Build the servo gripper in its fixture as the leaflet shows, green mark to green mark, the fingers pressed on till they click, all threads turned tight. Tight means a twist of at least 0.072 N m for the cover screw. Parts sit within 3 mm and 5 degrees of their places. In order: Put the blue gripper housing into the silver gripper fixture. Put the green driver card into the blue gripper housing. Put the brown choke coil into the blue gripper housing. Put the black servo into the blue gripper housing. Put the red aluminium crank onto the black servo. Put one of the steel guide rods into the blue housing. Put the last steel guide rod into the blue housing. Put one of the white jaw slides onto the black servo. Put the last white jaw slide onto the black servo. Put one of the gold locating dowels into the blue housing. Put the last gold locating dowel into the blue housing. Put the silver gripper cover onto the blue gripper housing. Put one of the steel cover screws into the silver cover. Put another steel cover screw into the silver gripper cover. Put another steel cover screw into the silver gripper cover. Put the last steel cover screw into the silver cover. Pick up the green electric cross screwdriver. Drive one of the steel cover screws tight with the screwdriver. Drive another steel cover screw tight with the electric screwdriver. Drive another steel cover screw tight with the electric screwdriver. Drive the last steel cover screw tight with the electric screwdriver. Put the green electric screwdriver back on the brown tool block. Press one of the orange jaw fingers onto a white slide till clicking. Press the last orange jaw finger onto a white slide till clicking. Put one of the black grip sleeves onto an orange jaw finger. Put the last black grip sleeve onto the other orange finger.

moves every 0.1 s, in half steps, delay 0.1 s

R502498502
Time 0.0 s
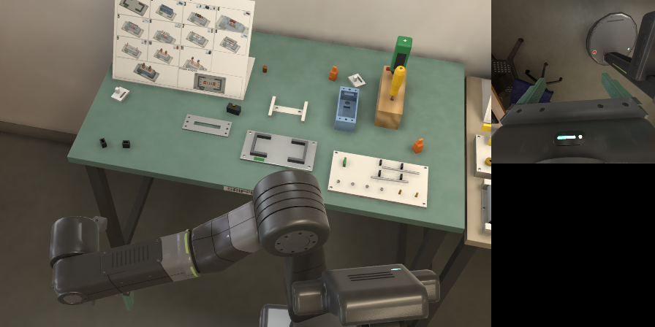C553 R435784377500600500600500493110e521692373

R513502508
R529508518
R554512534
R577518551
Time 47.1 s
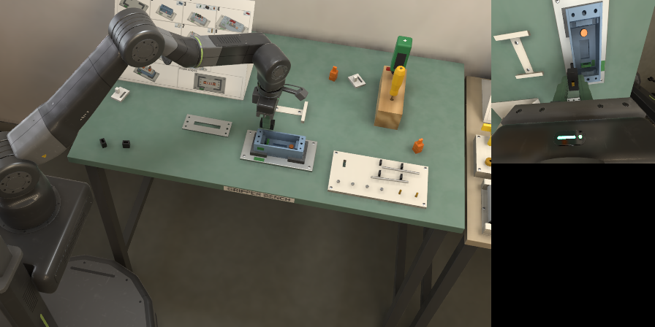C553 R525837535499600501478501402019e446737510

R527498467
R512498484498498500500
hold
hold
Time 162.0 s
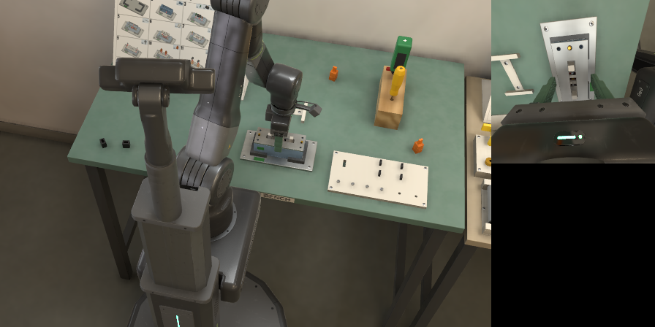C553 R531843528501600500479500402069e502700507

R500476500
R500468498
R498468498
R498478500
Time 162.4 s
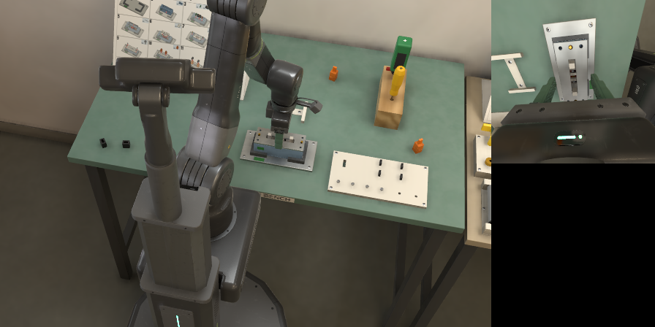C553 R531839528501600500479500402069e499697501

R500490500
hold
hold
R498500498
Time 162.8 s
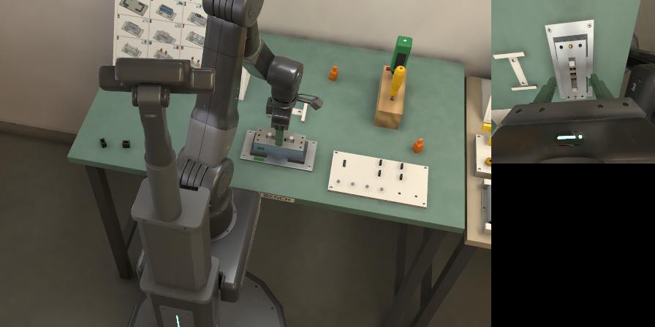C553 R531837528501600500479500402069e498696500

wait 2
R507486495500496500460
R520474485500488500460
R543474467500476500460
R565482451500462500500
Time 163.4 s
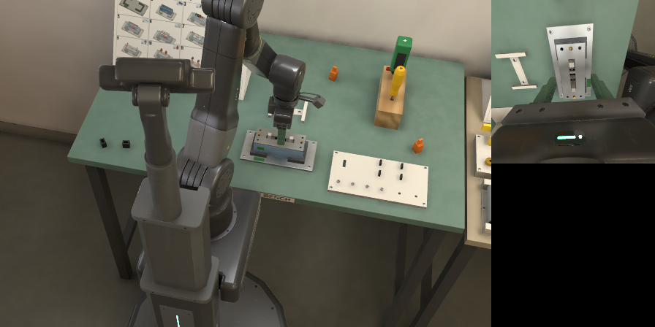C553 R534833526501600500486500401069e499695495

R582490443500454500460
R589496437500450500478
R593502433498448498500
R593506433498446498500
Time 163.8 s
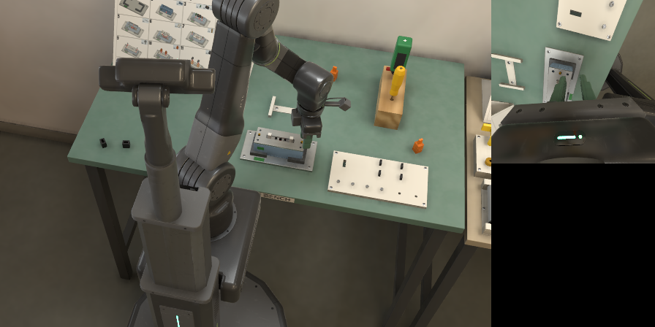C553 R552832514500600501520501402024e508696491

R585522438498450498500
R572544446500458498500
R549558464500470498500
R527562482498484498500
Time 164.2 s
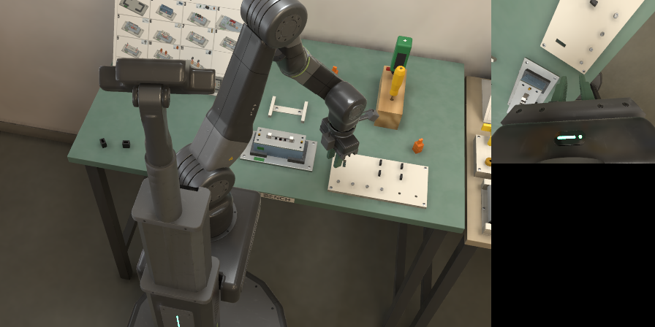C553 R569838501500600501551501414024e523701491

R509550493498494498500
R500532498
R498514498
hold
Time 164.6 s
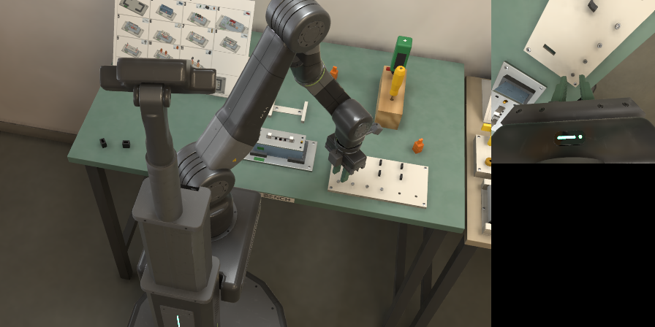C553 R571847500500600500556500417024e530706495

hold
hold
hold
R498500500
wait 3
R498512500
R498524500
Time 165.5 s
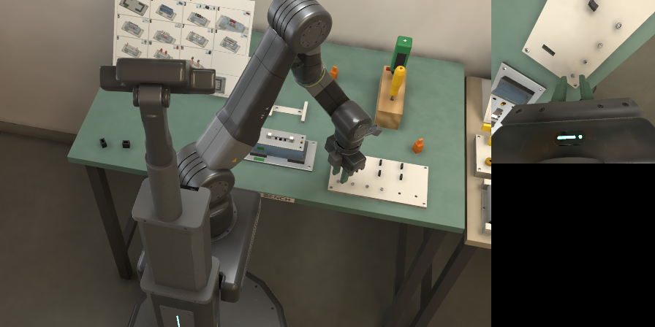C553 R571849500501600500555500417024e531707495

R498526500
R496522501
R496512501
hold
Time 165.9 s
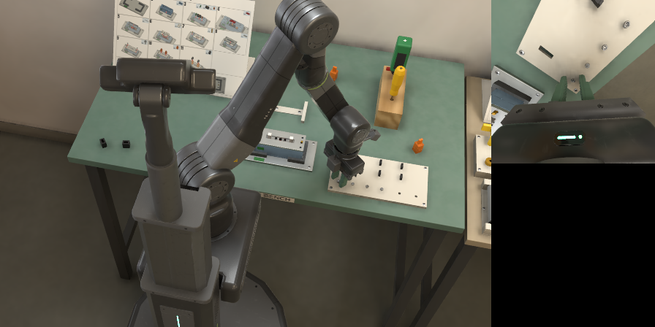C553 R571854500500600500555500417024e535710498

hold
R500498498500500500477
hold
hold
hold
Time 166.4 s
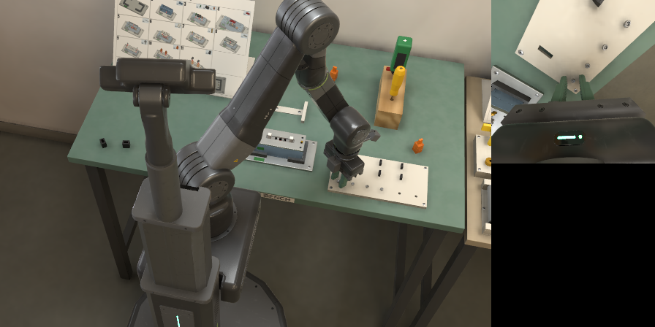C553 R571854500500600500555500417023e535710497

hold
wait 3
R498496500
R498484500
R496466501
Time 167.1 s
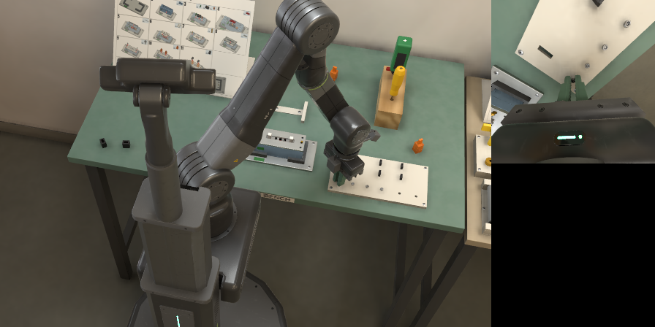C553 R571853500500600500555500417008e534709497

R492442503500498500500
R483424509500494500500
R456420527500482500500
R426428546500470500500
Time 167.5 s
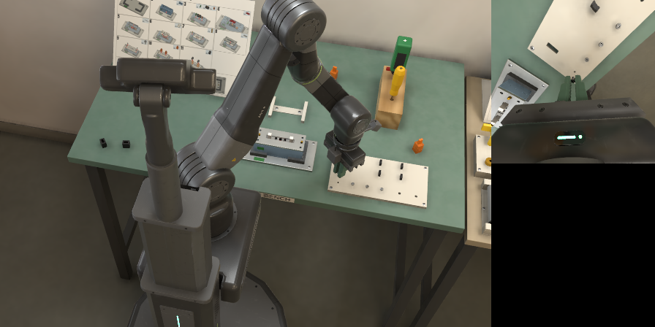C553 R569840502501600500558500419008e520700491

R406456559500462500500
R395484567500458502500
R392498570500456502500
R390500570500456502500
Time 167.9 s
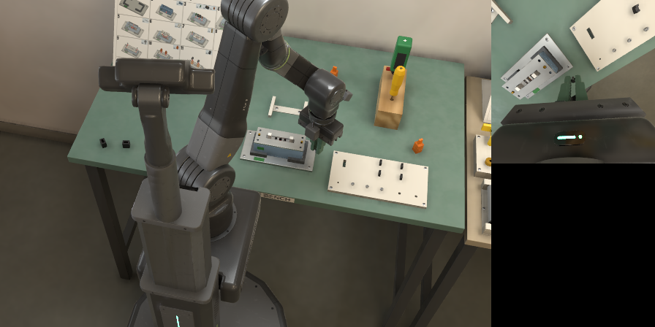C553 R549832515501600499579499438008e503695492

R390502570500456502500
R393504569502456502500
R404510560502462502500
R423516549500470502500
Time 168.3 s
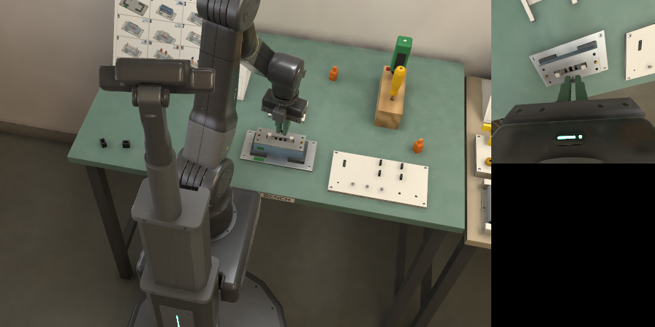C553 R526832530501600500594499467008e492694496

R450522532500480502500
R475524518502488502500
R491516506
R496506501
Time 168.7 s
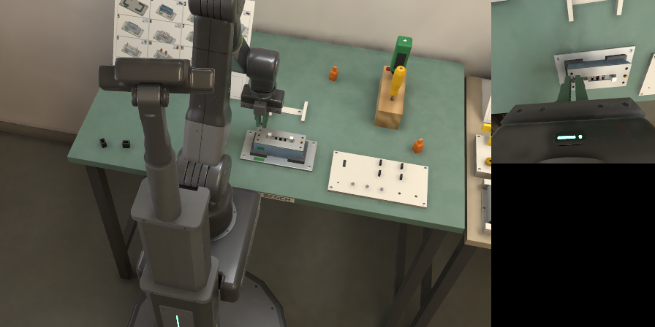C553 R517837536501600500598499479008e490696502

hold
hold
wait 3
R500506500500500498500
R500510500
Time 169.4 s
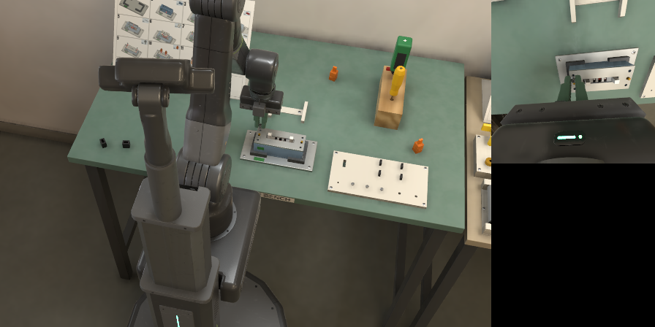C553 R517837536501600500598499479008e491696503

R500510500500500498500
R500508500
R502508500
R502506500
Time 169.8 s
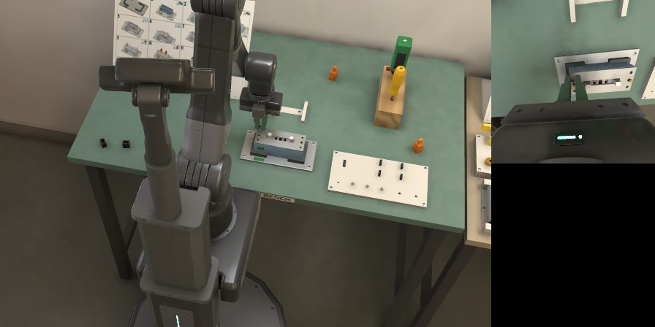C553 R517840536502600500598498479008e491697506

R500504500
hold
R498502498
hold
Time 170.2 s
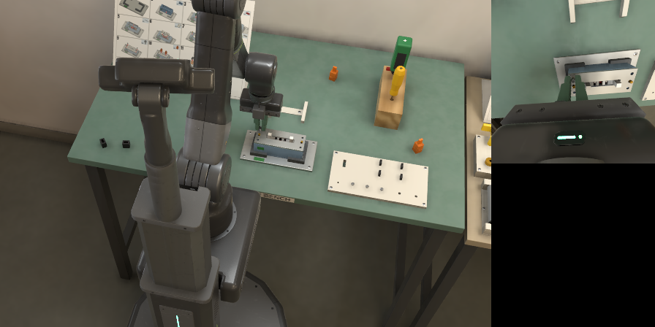C553 R517840536502600500598498479008e491698506

R499502496
R499504496
R500504500
hold
R500502500
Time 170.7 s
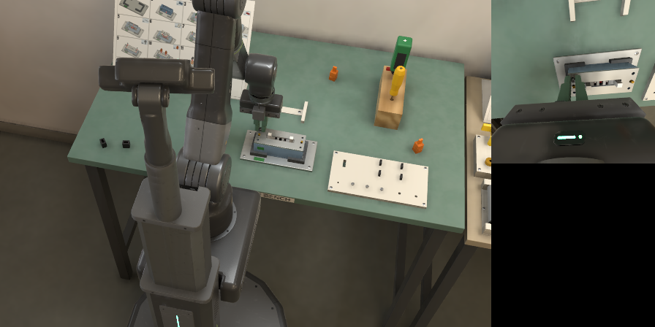C553 R517841536502600500598498479008e491698507

R500504500
R500504500
hold
hold
R500502500500500500510
